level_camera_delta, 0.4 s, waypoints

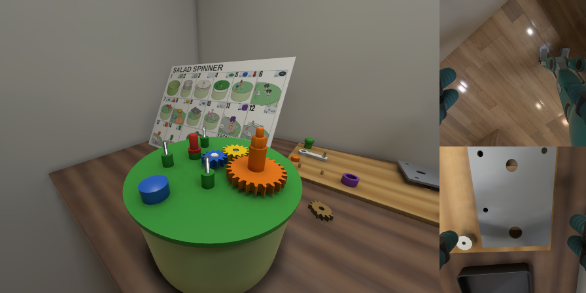R 511 133 238, -1 100 0, 61 1 79, 112, tips 0 -65 145, 12 64 147, -12 64 146. L -437 -86 -72, -1 100 1, 97 0 23, 112, tips 0 65 146, 12 -64 147, -12 -64 147. Base. Head -14 24. Camera 216, 0 41 91, 100 0 0

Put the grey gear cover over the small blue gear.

R503509501501500499499t500500500i500500500m500500500 L500500500t500501500i500500500m500500500 B500500500
